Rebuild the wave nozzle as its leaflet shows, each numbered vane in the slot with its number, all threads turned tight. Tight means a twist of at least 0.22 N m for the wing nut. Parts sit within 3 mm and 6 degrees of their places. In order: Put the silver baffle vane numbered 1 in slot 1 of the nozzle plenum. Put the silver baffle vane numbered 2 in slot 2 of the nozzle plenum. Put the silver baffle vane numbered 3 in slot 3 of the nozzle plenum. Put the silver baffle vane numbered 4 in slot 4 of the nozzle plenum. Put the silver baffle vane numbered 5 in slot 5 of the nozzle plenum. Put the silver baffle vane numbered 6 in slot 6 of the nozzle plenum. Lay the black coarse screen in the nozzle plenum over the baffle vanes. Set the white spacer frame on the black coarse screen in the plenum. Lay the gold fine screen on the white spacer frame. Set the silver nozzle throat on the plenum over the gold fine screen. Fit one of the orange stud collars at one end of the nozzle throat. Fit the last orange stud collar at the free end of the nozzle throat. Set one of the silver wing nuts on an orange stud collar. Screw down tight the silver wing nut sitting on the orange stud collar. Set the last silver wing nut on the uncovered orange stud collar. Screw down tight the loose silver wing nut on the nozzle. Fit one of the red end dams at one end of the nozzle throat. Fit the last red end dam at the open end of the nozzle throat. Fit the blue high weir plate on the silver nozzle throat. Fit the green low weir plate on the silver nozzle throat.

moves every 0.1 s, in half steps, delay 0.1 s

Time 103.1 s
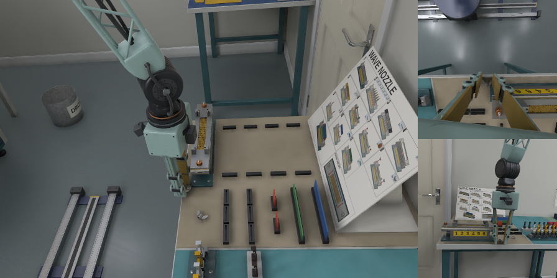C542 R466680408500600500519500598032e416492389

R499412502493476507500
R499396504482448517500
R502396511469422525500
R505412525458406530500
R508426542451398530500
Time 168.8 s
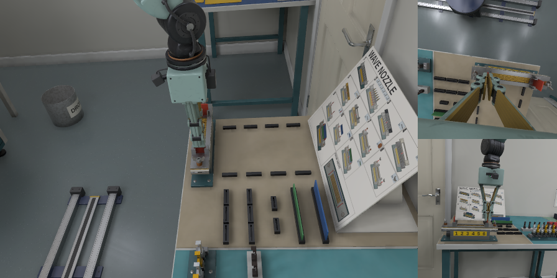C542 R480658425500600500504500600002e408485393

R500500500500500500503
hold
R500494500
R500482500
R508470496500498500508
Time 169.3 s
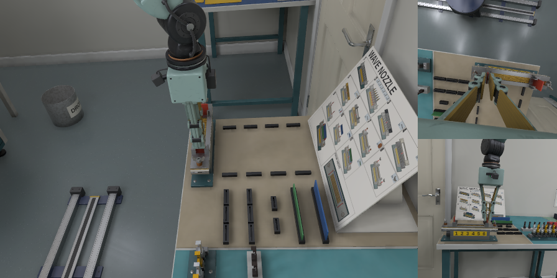C542 R480657425500600500504500600008e408484392

R519464489500496500500
R544472474500486500500
R568488459500472500500
R593500447500456500500
R604504442500444500500
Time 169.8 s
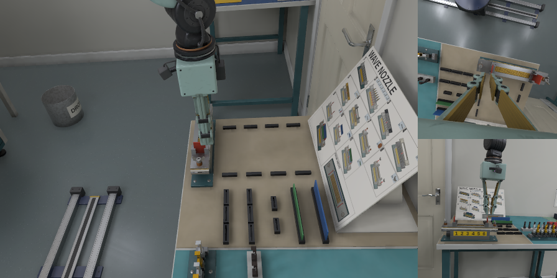C542 R493651417500600500485500599016e412486386

R609502438500438500500
R613502436499436497500
R614502434499434497500
R611500435501434496500
R613502436501436496500
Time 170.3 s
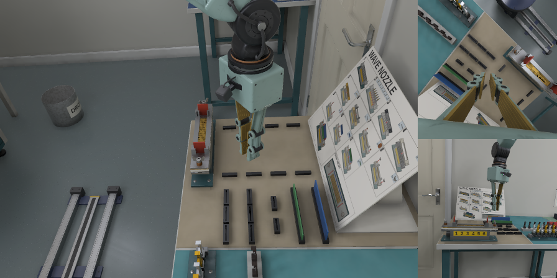C542 R518651402498600500438499579016e427501376

R613502436501436496500
R609506438499436494500
R605512440499436494500
R589528449499438494500
R570546460499444494500
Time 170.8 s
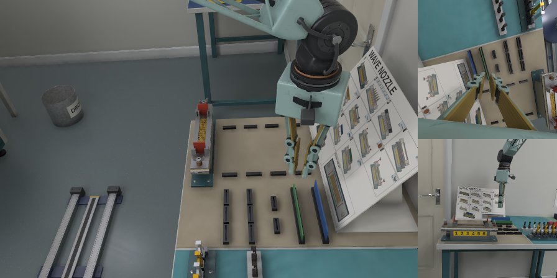C542 R547653385498600501404498527016e441523367

R546558475499456494500
R528564487499472494500
R513558494499486494500
R503546499
R502528501
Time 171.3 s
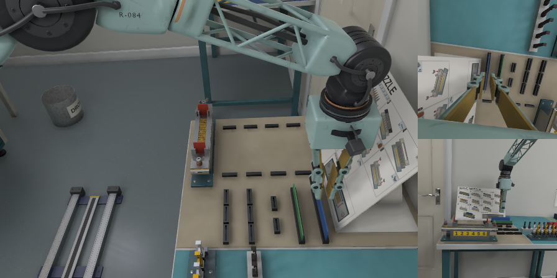C542 R554666381499600500400499504016e447537365

R499516502
R502510501
R499504502500500500500
hold
R500502500
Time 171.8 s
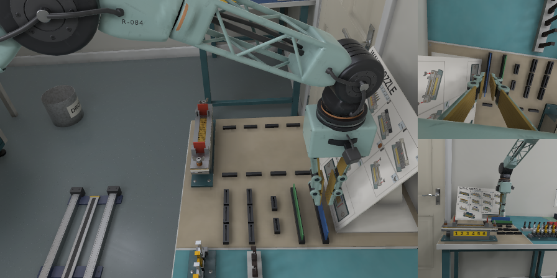C542 R554669381500600500400500504016e447538365

hold
hold
R500502500
R500508500
R500516500
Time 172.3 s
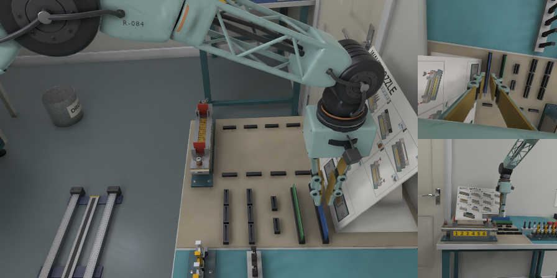C542 R554670381500600500400500504016e447538365

R497528501
R497532501
R500528500
R502516501500500500484
R500506500
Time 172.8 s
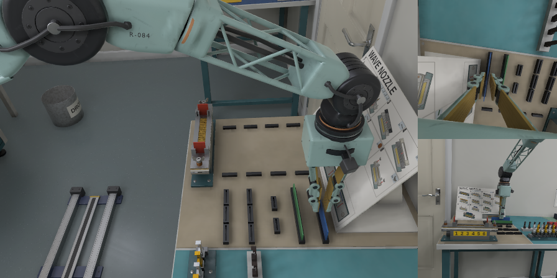C542 R554676381500600500400500504016e449542365

hold
hold
R500498500
R500486500
R500468500
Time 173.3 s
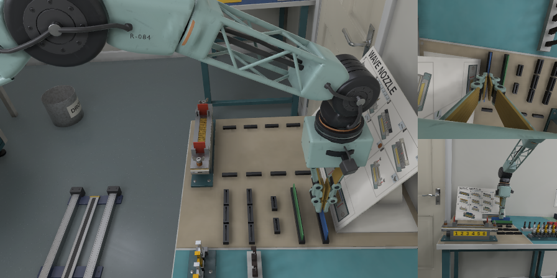C542 R554675381500600500400500504002e449541365

R500436500
R498408503
R485388512
R469388528502500501500
R443412553
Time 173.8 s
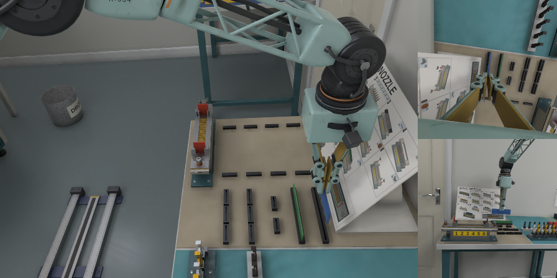C542 R551654384501600501400501504002e442525366

R419444574
R404476590501500503500
R396490594
R394498597
R394500597502500504500
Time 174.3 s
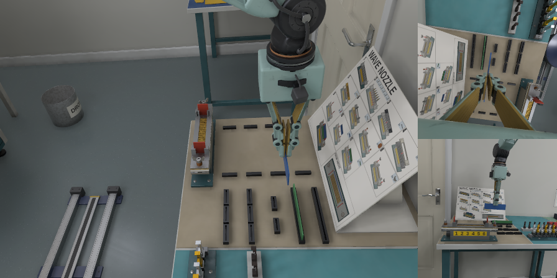C542 R525647408502600501400502505002e428503378

R397500597
R395500596
R395498596
R396498594504500505500
R405500588
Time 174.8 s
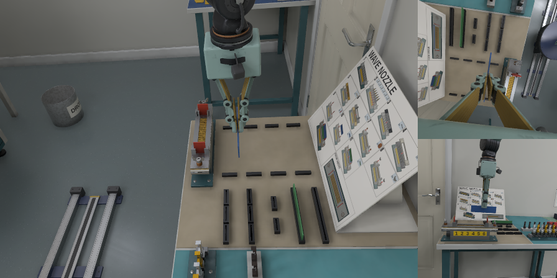C542 R499646433502600503400502505002e413490392

R416500579
R432502563
R449504548
R471514529
R488524514
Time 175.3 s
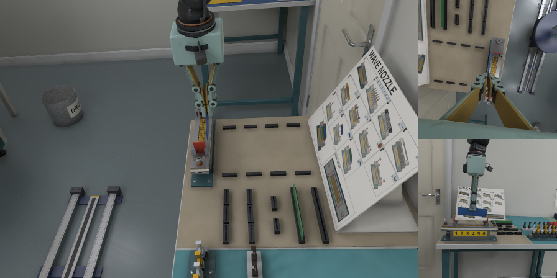C542 R485648445501600503400501505002e406486401

R498522503
R500514500
R500504500
R500504500
hold
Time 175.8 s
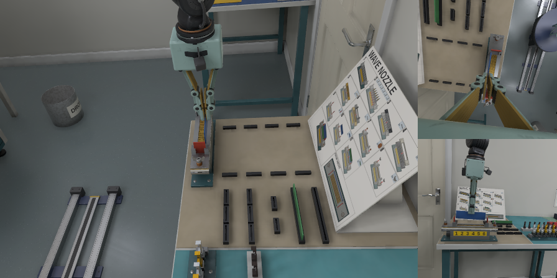C542 R485651446500600504400500505002e407488401

hold
hold
R500502500
R500504500
R500506500
R500506500
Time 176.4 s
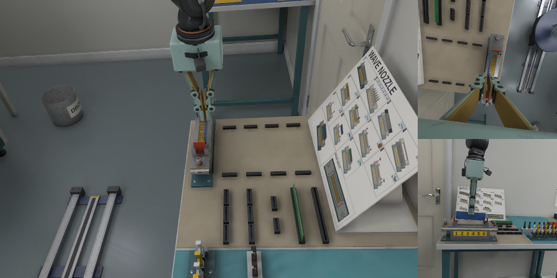C542 R485652446500600504400500505002e408489402

R500504500
R501504498500498500500
hold
R503502499
hold
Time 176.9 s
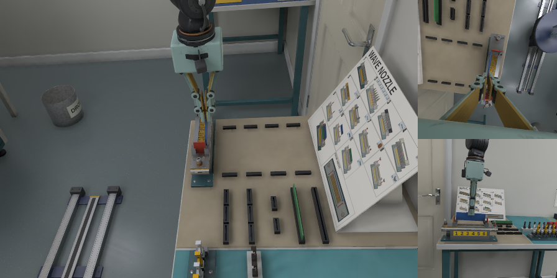C542 R486653445500600504400500504002e408489402

R501498498
R501502498498502499500
R501502496
R499502497
R498502499497500501500
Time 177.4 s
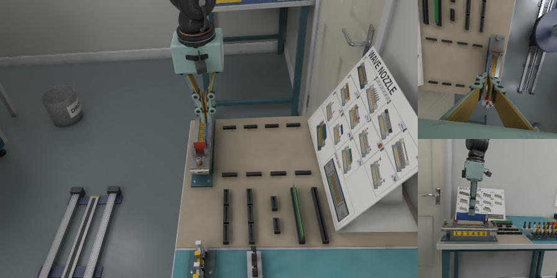C542 R486653445500600503400500505002e408489402

hold
R498502499497498501500
hold
hold
R498500499498498499500
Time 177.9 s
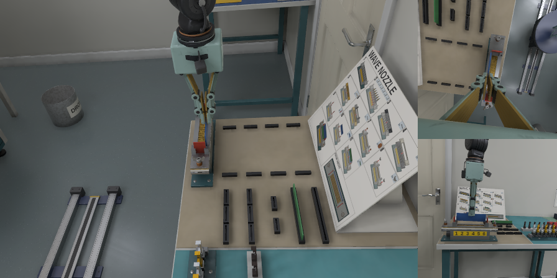C542 R486654445500600502400500504002e408490402

R498500499497498501500
hold
R499502497
R500502500499500502500
R500504500
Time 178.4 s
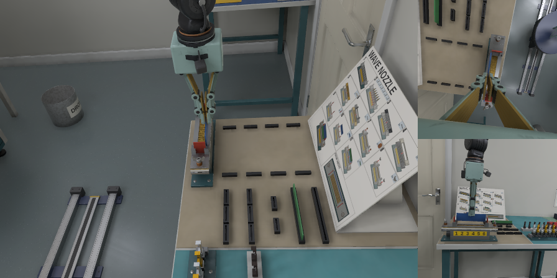C542 R485654445500600502400500504002e408490403

R500504500497500501500
R499506502498500499500
R499506502
R501508503
R502508501
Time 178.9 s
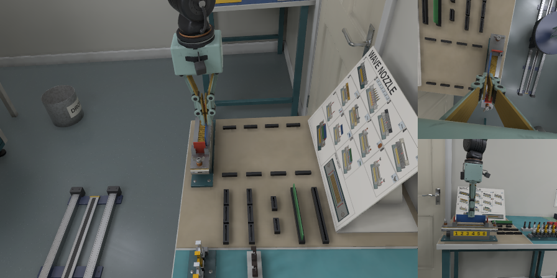C542 R485656445500600500400500504002e409491404

R500510500
R500508500
R500506500
hold
R500502500
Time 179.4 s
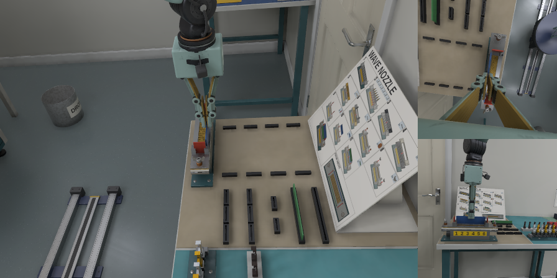C542 R486658445500600500400500504002e410493404

hold
hold
R500500500500500500510
R500500500500500500503
R500492500
R500480500
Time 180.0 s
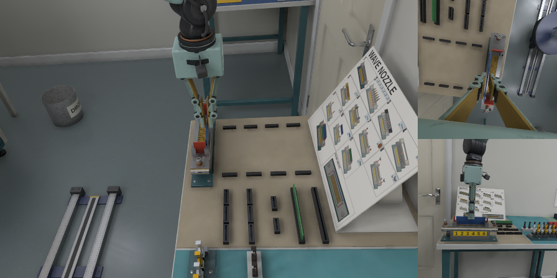C542 R486658445500600500400500504011e409492404

R506470492500500500505
R518466481
R538474458
R558488435
R575500413
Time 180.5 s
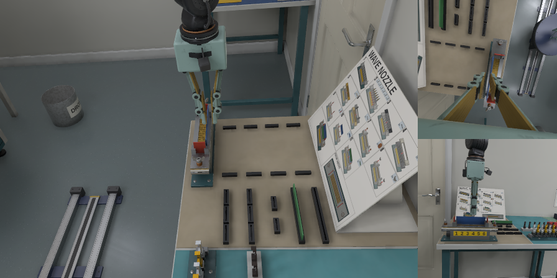C542 R490651440500600500400500504016e411490398

R588502400
R592500395
R593500394
R592502395
R592500395
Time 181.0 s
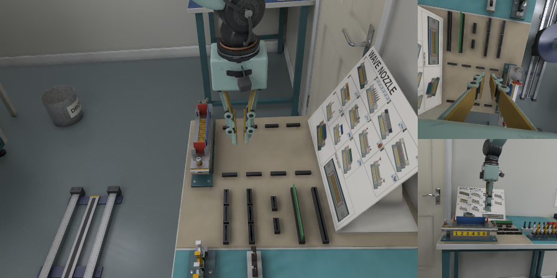C542 R513651414499600501400499504016e424499382

R592504395
R593508397
R585524403
R571550420
R551572442
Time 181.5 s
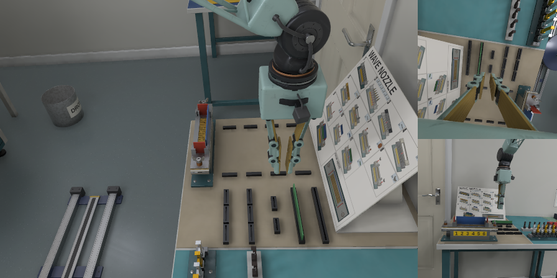C542 R535654388498600501400498504016e436514367

R530580470
R512570489
R504552498
R502534501
R499520502
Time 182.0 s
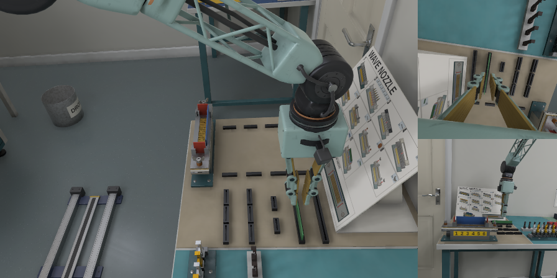C542 R541670382499600500400499504016e442524366

hold
R499504502
hold
R500504500
hold
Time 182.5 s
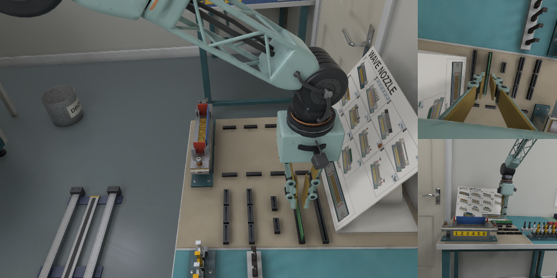C542 R541672382500600500400500504016e442524366

R500500500
hold
hold
R500508500
R500518500
R500528500
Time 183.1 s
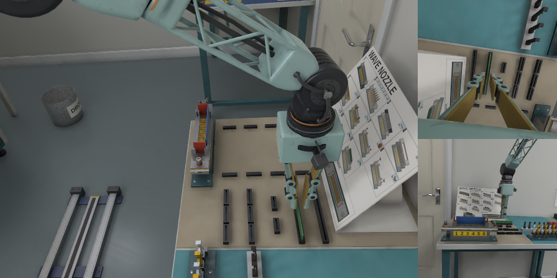C542 R540673382500600500400500504016e442525366

R499532502
R499526502
R500518500500500500484
hold
R500502500
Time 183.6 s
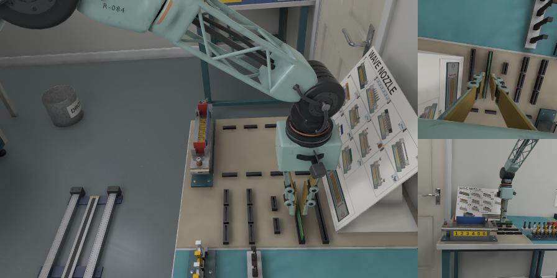C542 R540680382500600500400500504016e444529366

hold
hold
hold
R500498500
R500486500
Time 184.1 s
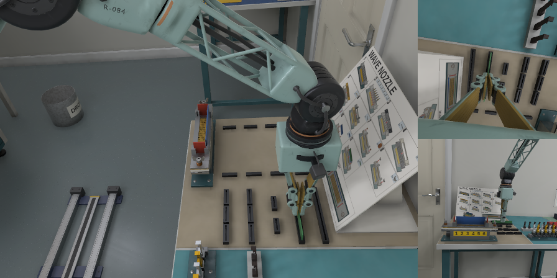C542 R540680382500600500400500504002e444529367

R500468500
R500436500
R499408502
R493382507502500501500
R481376518
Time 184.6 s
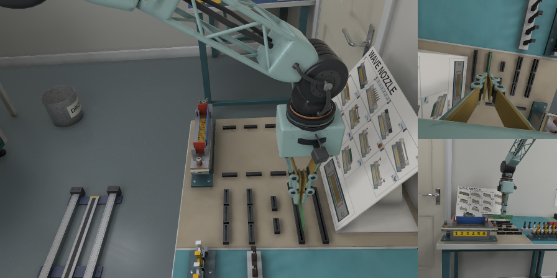C542 R540662383501600500400501504002e439517366

R455396542
R431426567501500503500
R413462586
R402484596501500503500
R399498601
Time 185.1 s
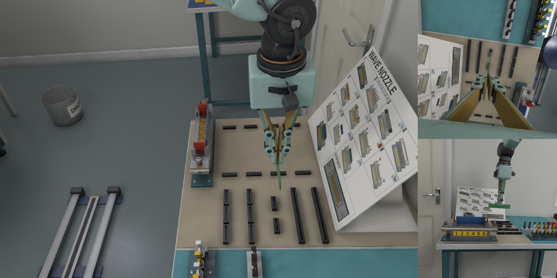C542 R523645400502600501400502504002e425497375

R396500601502500504500
R398500602
R397500600
R399500601504500505500
R398500598
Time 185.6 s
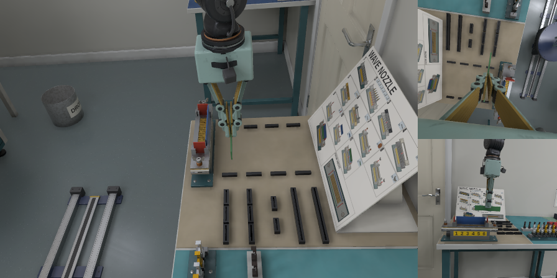C542 R497645425502600502400502505002e411486389

R404500592
R414502585
R434516566
R452530547
R473540525
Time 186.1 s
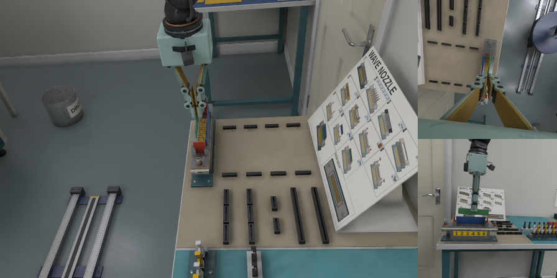C542 R477648445501600502400501504002e402482401

R491534511503500502500
R501524503
R502514501
R500506500
R500502500
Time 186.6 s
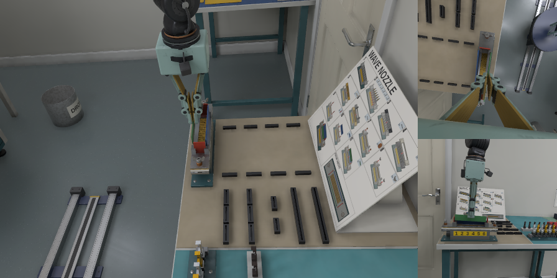C542 R476654446500600504400500505002e404485403

R500502500
hold
hold
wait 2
R500502500
R500506500
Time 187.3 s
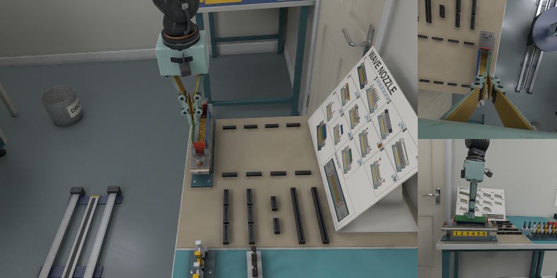C542 R476654446500600504400500505002e404486403

R500508500
R500506500
hold
R501500498
hold
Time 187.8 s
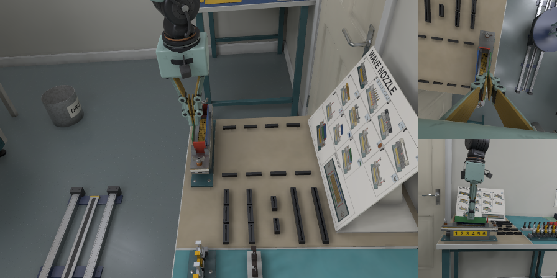C542 R476656446500600503400500504002e405486403

R503500499
R503500499
R501502498
R501502496498500499500
R501502496
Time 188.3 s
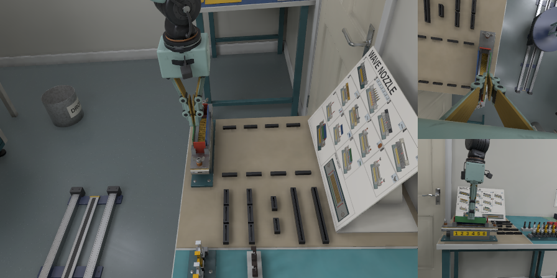C542 R477656446500600503400500505002e405487403

R499502497498500499500
R500502500497500501500
hold
R498502499
R498500499501498498500
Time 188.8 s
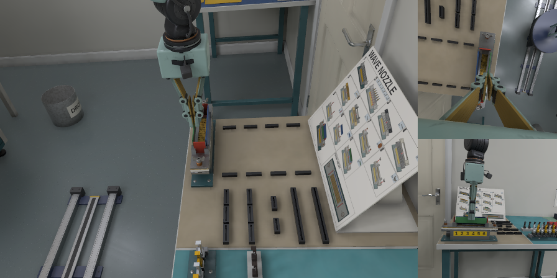C542 R477657446500600502400500505002e405487404

R497500498
R498500499497498501500
hold
R498502499
R499502497498500499500
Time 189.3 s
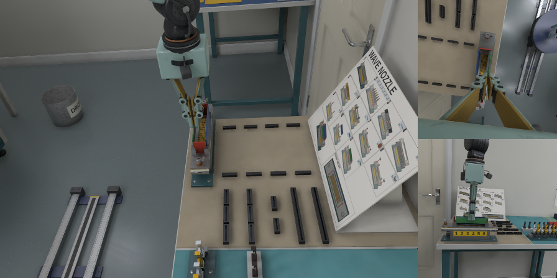C542 R477657446500600501400500504002e405487404

R500504500
R500504500499502502500
R502506501
R501508503500500500500
R499508502
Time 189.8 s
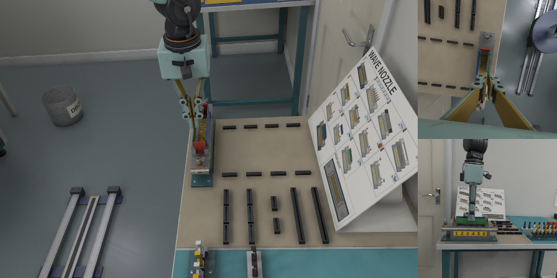C542 R477658446500600501400500504002e406488405

R499510502498500499500
R500508500
R500510500
R500508500
R500506500
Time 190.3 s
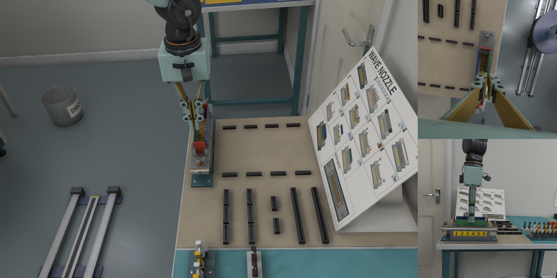C542 R477660446500600500400500504002e406490406

hold
hold
R500500500500500500510
R500500500500500500503
R500498500
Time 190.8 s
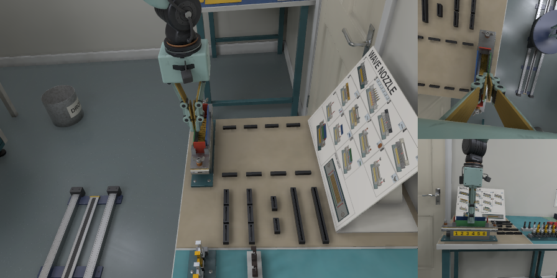C542 R477661446500600500400500504005e406490406

R500488500
R500470500
R497444501
R494422498500500500532
R484410492
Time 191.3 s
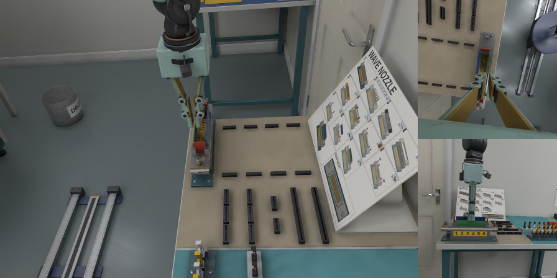C542 R476651446501600500400501504008e402484404

R471408483
R456412475
R446416469
R450430471
R458446477
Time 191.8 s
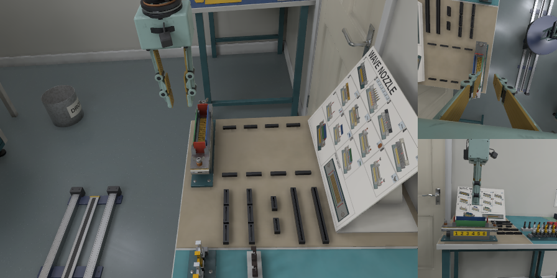C542 R467631440502600500400502504040e387467395

R471464486
R482478491
hold
hold
R500500500
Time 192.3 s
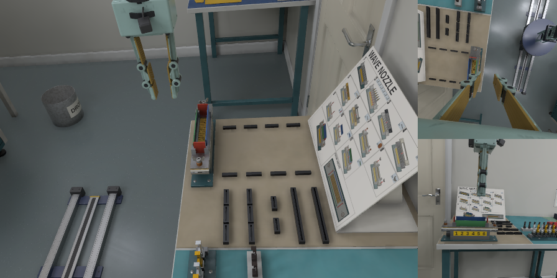C542 R461624437501600500400501504040e383463393

hold
hold
hold
hold
hold
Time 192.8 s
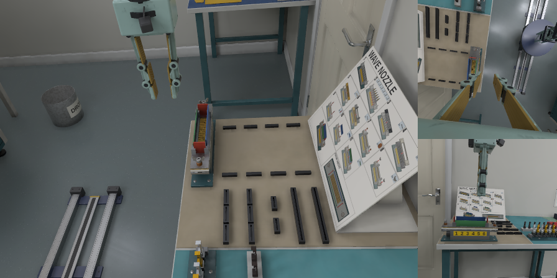C542 R461624437500600500400500504040e383463393

hold
hold
hold
hold
hold
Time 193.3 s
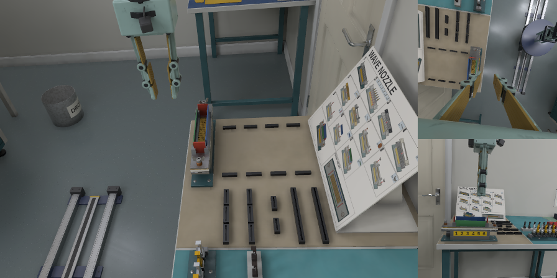C542 R461624437500600500400500504040e383463393

done
